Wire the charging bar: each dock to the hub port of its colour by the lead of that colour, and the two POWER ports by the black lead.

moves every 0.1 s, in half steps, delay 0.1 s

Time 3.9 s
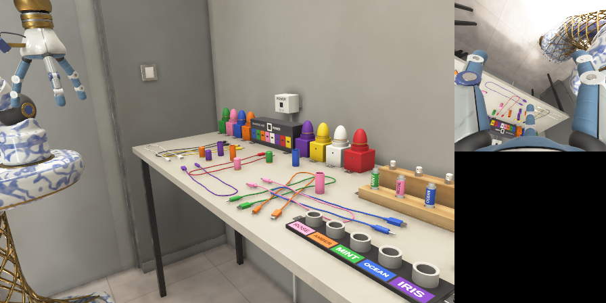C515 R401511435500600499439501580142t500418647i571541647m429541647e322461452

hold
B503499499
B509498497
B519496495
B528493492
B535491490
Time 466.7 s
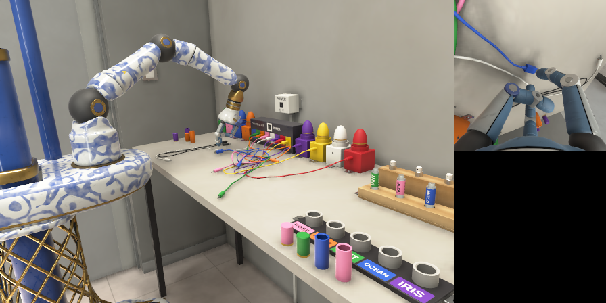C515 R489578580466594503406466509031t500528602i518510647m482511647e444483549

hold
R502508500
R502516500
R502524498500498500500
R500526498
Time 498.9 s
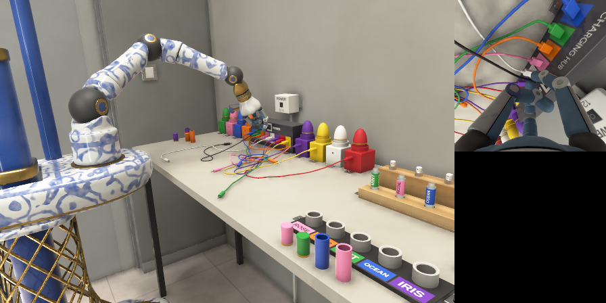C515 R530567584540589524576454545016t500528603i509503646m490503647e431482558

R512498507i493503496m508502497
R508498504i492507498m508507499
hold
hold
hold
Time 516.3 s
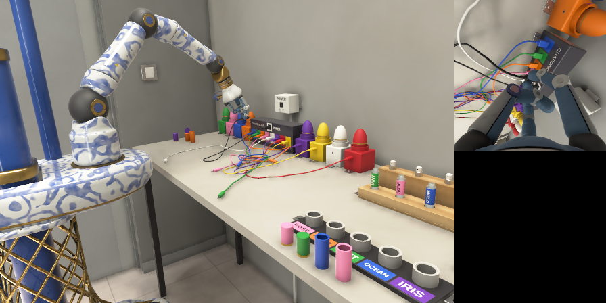C515 R517552594540590517583456534016t500528602i509499644m490500644e435463536

R588460464500486500500
R589466476500488500500
R585476490500490500500
R566488503500494498500
R543498512
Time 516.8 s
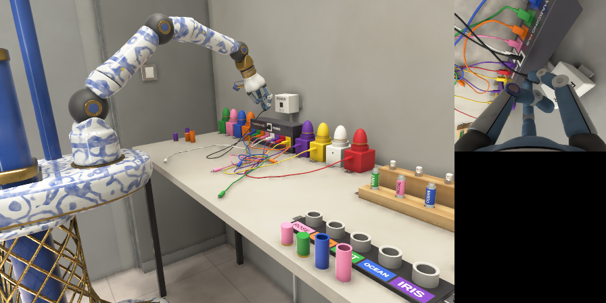C515 R539545589538590520580457542016t500528602i509499644m490500644e449471532

R523500513502498498500
R512502509
R506502502
R502500502
hold
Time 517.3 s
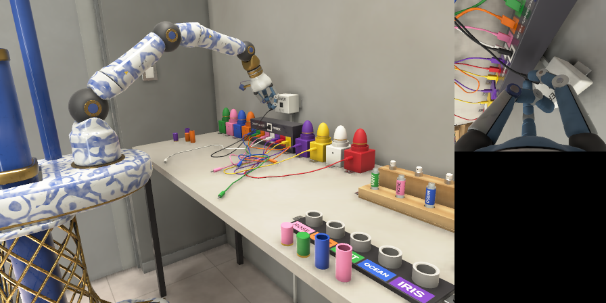C515 R542545591539590521579456542016t500528602i509499644m490500644e452475533

hold
hold
R512502509496494506500
R523502515494488510500
R523504513496490508500
R514500509
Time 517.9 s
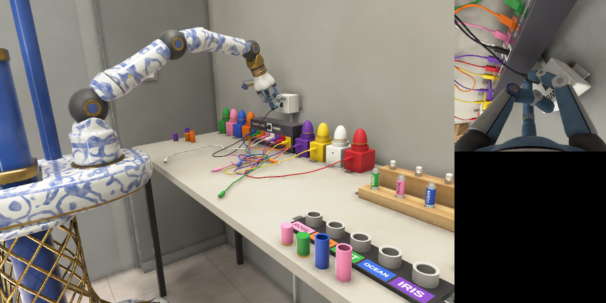C515 R546546593533592520579461548016t500528602i509499644m490500644e457485535

R508498506
R510500506
R510500506
R508498504
hold
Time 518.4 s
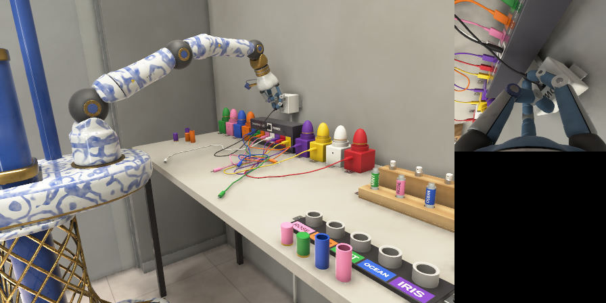C515 R548546594533592520579461548016t500528602i509498644m490498644e459490536

hold
hold
R502494500
hold
R502492500
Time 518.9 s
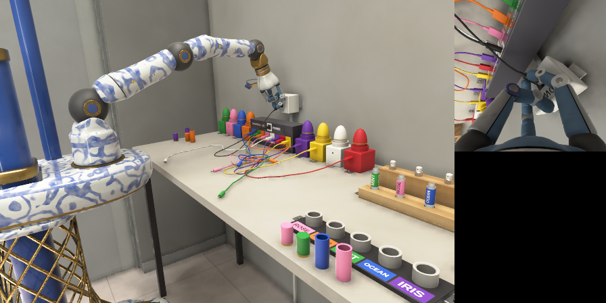C515 R548545594533592520579461548016t500528602i509497643m489497644e460491537

R502490500
hold
hold
hold
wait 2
R492498494
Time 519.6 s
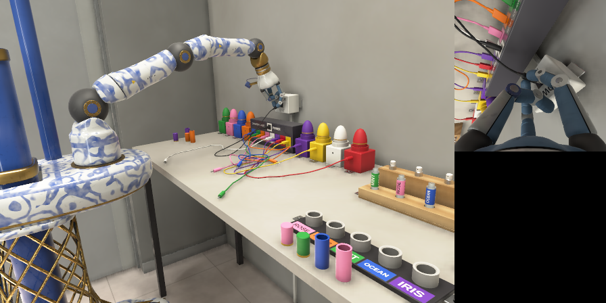C515 R548544594533592520579461548016t500528602i509497643m489497644e460492537

R485500487500500498500
R481518485504502490500
R485536487511504481500
R492546492513504479500
R500544498511502483500
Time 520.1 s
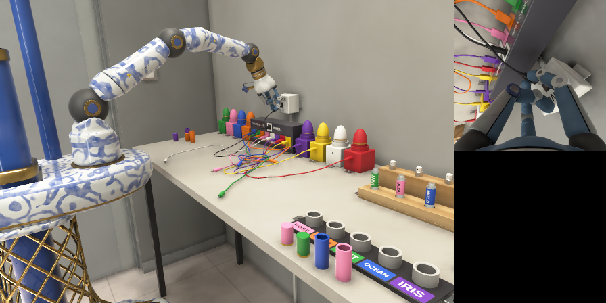C515 R545548593540589523576454546016t500528602i509498644m489497644e454478533

R502536502
R500524502502500496500
R500514500
R500512498
R500508500
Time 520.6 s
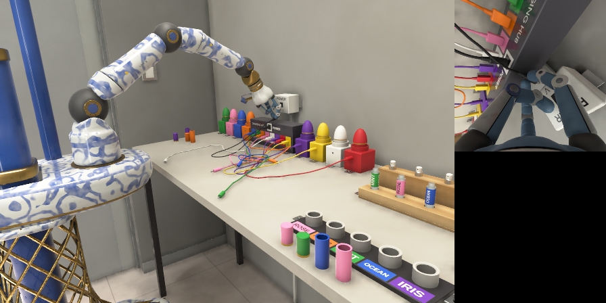C515 R546556593547584528572445542016t500528602i508499644m489497644e452476533

hold
R500500500
hold
hold
hold
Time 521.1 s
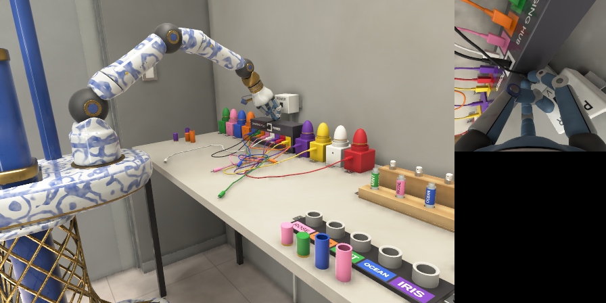C515 R546557593547584527572445542016t500528602i508499644m489497644e453476533

hold
R498506504
R496512506
R496512504
R498512502
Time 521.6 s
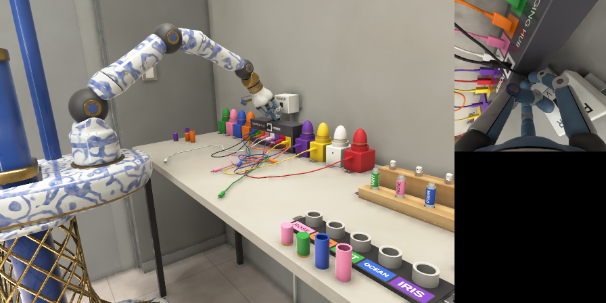C515 R545558593548583528572445542016t500528602i506502644m488497644e452477534

hold
hold
hold
R498504500
R498498500
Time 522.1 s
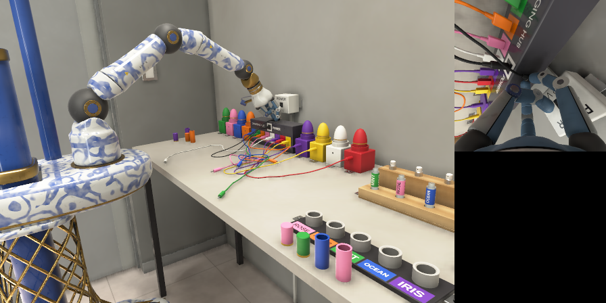C515 R545558593548583528572445542015t500528602i506503643m488497644e452477534

R494476500498500506500
R492454498496500508500
R490442496496500508500m519502491
R492444496496500508500t500500501
R496462498
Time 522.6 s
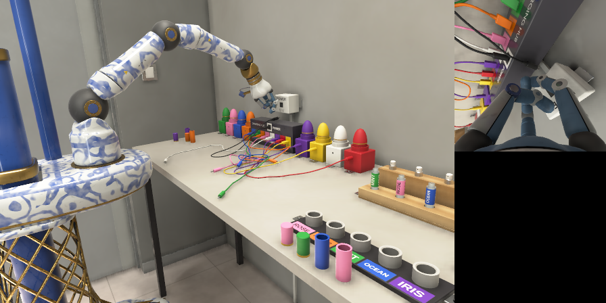C515 R543549593543587525575450544012t500528602i499505641m502491636e451474533

R502484500
R502496500
hold
Ri502496501m497507504
Rt500500499i520506506m482516513
Rm483515512
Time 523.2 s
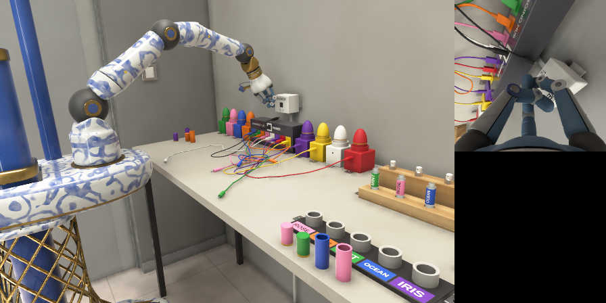C515 R543545592542587524575451544012t500528603i499505642m506492633e451474532

Ri516504504m482514511
Rm486509505
hold
hold
Rt500500501
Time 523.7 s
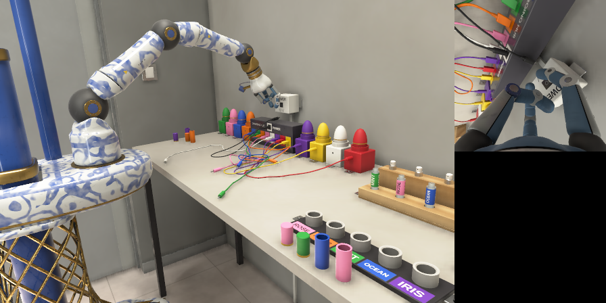C515 R543545592542587524575451544029t500528602i518510647m483509646e451474532

hold
hold
R502508508500504498500
R505518514502508498500
R505530516502512496500
R503534512502516494500
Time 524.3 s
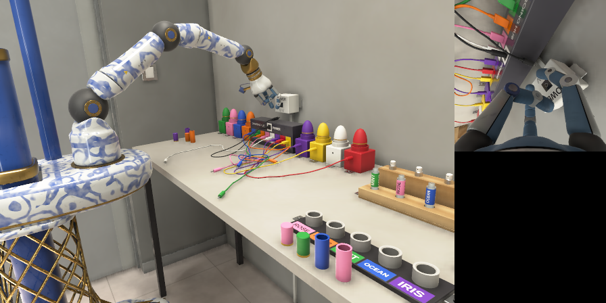C515 R544548594544587523576450541030t500528603i518510647m482510647e451476535

R500538506502516494500
R498538502502512496500
R500534500502508498500
R500526500
R500518500
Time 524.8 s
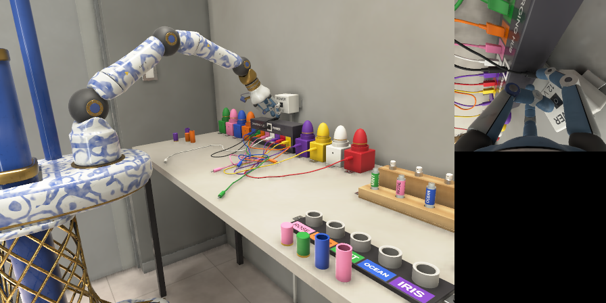C515 R544558595549585520579447532030t500528603i518510647m482510647e450479540

hold
R500502500
hold
hold
R498500500i501501500
hold
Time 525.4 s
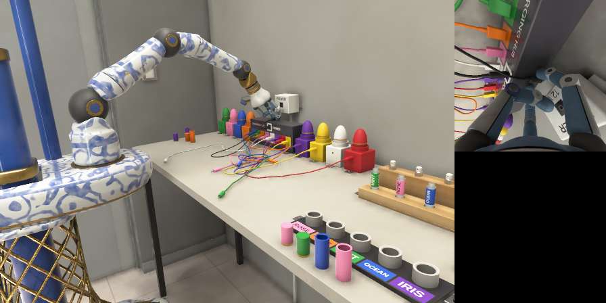C515 R544559595549585520579447532030t500528603i518510647m482510647e450479540

Ri502501499
Ri500500499
hold
Ri499499501m501500500
Ri491495501m508496500
Ri482490494m519490493
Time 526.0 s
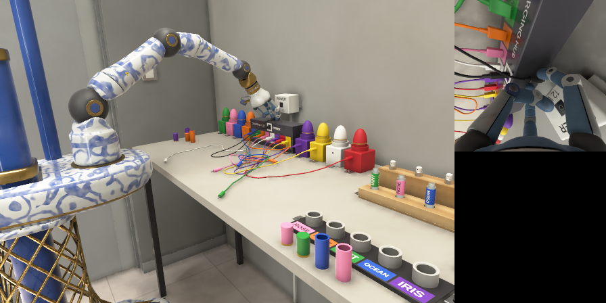C515 R544560595549585520579447532031t500528603i518511647m482510647e450479540

Ri480488491m520488491
Ri484489490m514491492
Ri486493491m512495493
Ri486495492m511498494
Ri487497493
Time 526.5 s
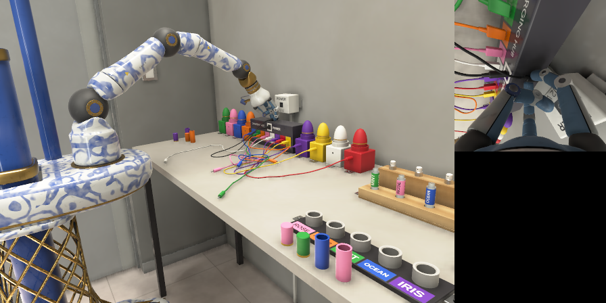C515 R544559596549585520579447532017t500528603i511503645m489502645e450479540

hold
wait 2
R498498498
R494490496
R490478490500494500500
R487470485498490502500
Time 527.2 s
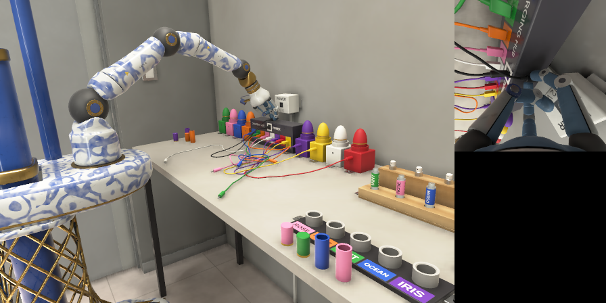C515 R543558595549585520579447532017t500528603i511503645m489502645e449478540

R491460482498486504500
R495454484498482504500
R501456486498484504500
R504462492500490504500
R504476498500496502500
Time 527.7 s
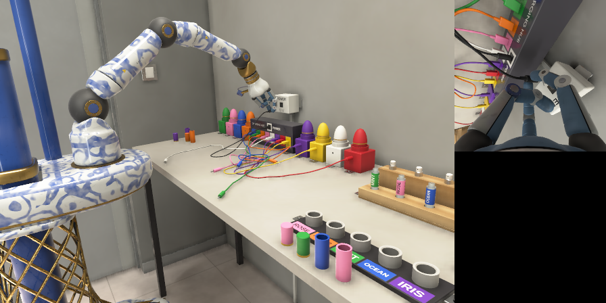C515 R541547591544586525575450543017t500528603i511503645m489502645e449471531

R502486498
R500494500
hold
R502500500
hold
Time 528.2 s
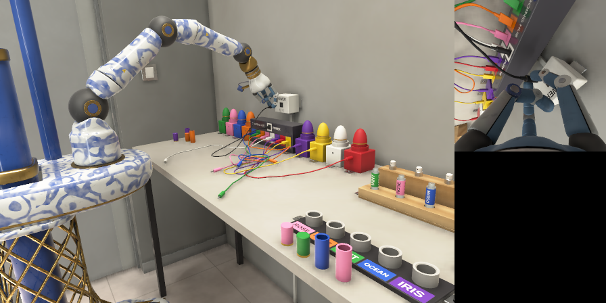C515 R542545591543587525575450544017t500528603i511503645m489502645e449471531

R500500500
hold
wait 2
R512498507500496502500
R523498513498494504500
R523500515
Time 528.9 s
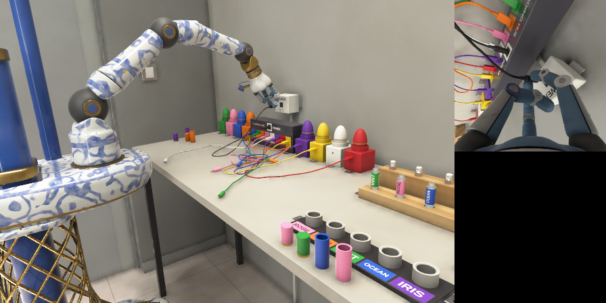C515 R544544592541587526574451546017t500528603i511503645m489502645e452475532

R516500511
R512498509
R514498507
R512500507
R508498504
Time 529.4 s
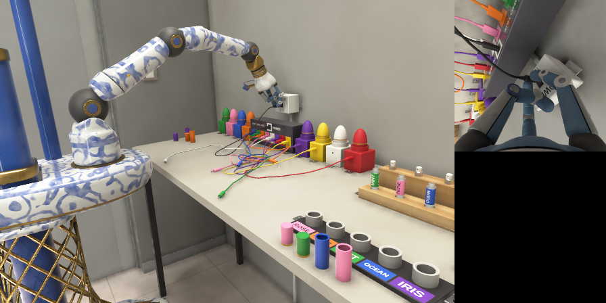C515 R548544595541588525575452546017t500528603i510501644m489501644e455480534

R506500504
hold
hold
R502500500
hold
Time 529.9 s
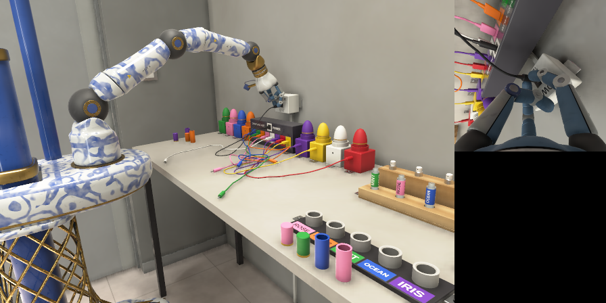C515 R548544595541588525574452546016t500528603i510500643m489500644e456481534

R508500502502500496500
R514500505504500492500
R516502505504500492500
R512500503
R504498502502500498500
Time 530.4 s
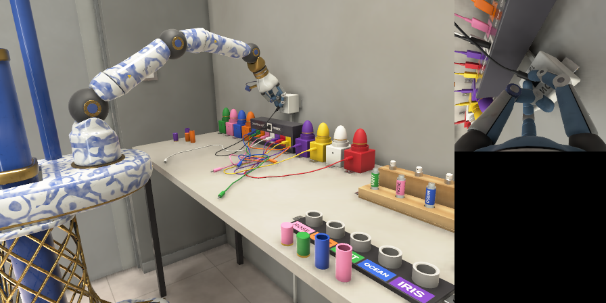C515 R551544596545585527572448545014t500528603i508500643m491501643e456481534

R500500500
R496502498m509499496
R492502496m511496494
R492498496
hold
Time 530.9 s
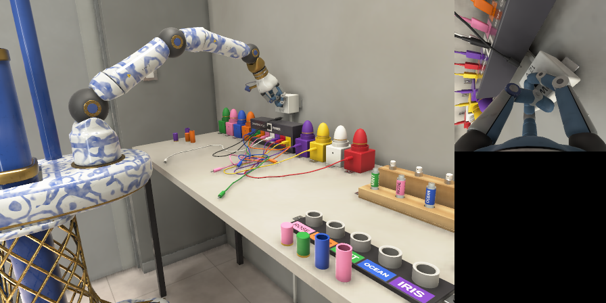C515 R550544595545585528572447545010t500528603i505500642m494500642e455479533

R498498498
Rm510497494
Rt500500499
Ri511510505m489510504
hold
Rm490508504
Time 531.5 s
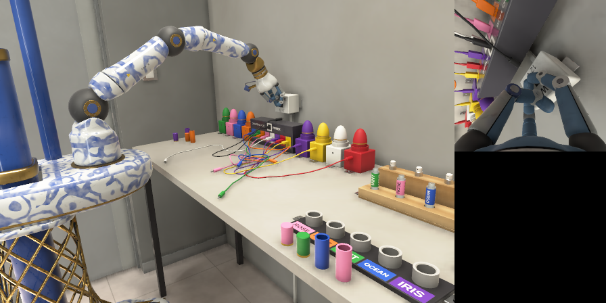C515 R550544595545585528572447545012t500528602i507501642m493501643e455479533

hold
hold
Rm499501501
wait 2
Rm498502500
Rm498503500
Rm497503501
Rm497504501
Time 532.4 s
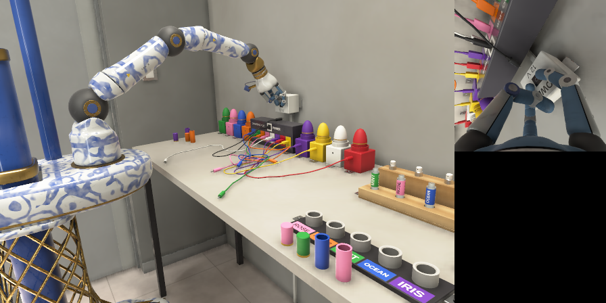C515 R549544595545585528572447545028t500528602i516509646m483509646e455479533

Rm497504502
Ri502501500m495505501
Rm494506501
Rm493506501
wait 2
Rm497506502
Rm499505502
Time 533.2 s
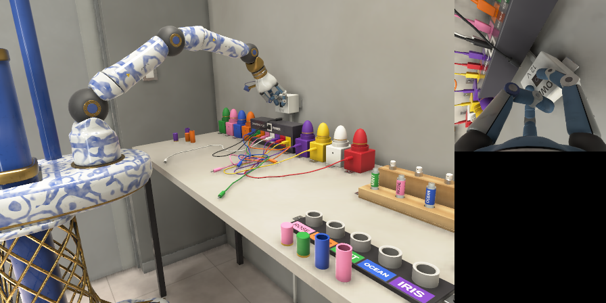C515 R549544595545585528572447545031t500528602i518510647m480510646e455479533

Rm500505502
Rm502505503
Rm503505502
Rm503505502
Rm503505500
Rm501506499
R498502500500500500500m500506498
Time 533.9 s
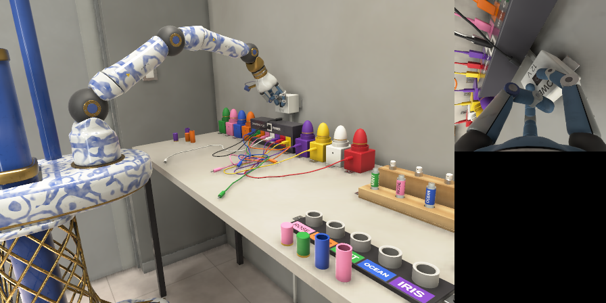C515 R549544595545585528572447544029t500528602i518510647m483510647e454479533

R484500493500506500500m498506497
R475504487500512500500m496505498
R475522487500524502500m497499500
R484538489500532502500m499496502
R496544496498534502500t500500501
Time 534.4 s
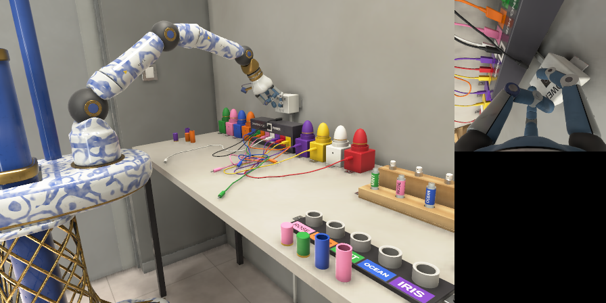C515 R545549592548585520579448532032t500528602i518510647m480514645e449475536

R504538500498528502500
R506536502498518500500
R506530502500506500500
R502522500
R502516500
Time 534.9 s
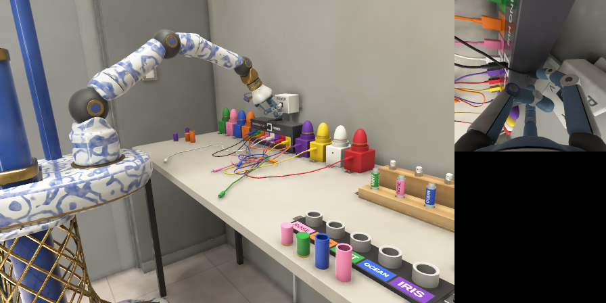C515 R546558592550586513583449522031t500528603i518510647m481511646e450481541

R500512500
R500508500
hold
hold
hold
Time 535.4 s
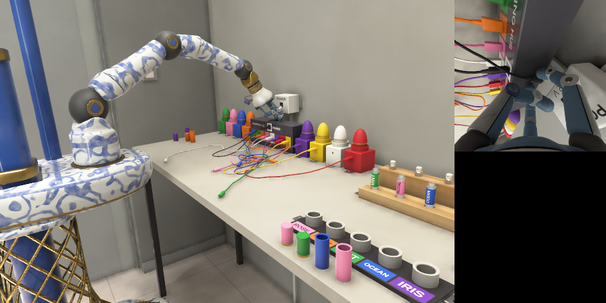C515 R546559592550586513583449522031t500528603i518510646m481511646e450481542

R500498500
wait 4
Ri491495500m508495500
Ri482490493m518489494
Ri481489492m518489493
Ri479488486m517490491
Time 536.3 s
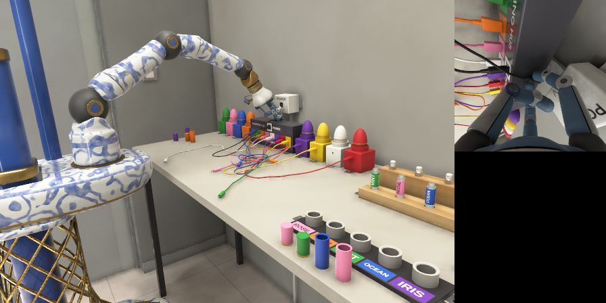C515 R546559592550586513583448522018t500528603i511504645m489504645e450481542

Ri477490484m522491486
hold
Ri479495486m522494487
Ri479497487
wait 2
R496496498
R492488496
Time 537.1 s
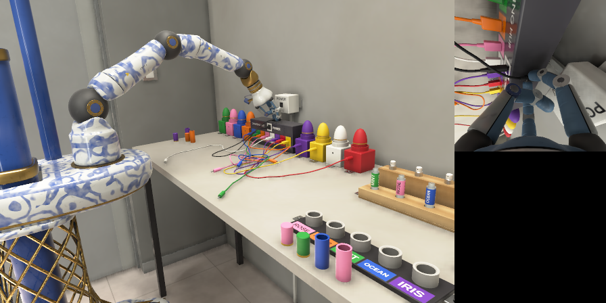C515 R546559592550586513583448522016t500528603i510499644m490500644e450481542

R488478493500492500500
R484472491498482502500
R488462493498472504500
R496456500498466506500
R500456502500472504500
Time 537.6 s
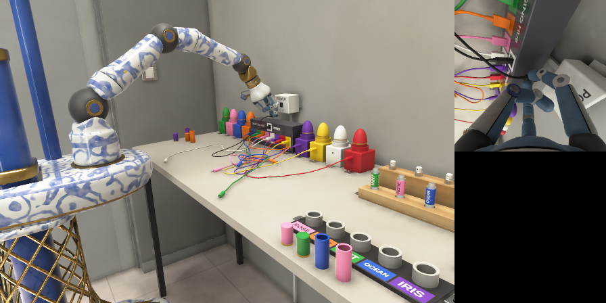C515 R543551591546587520579450535016t500528603i510499643m490500644e450474534

R502462502500482502500
R500476502500490502500
R502488502
hold
R500498502
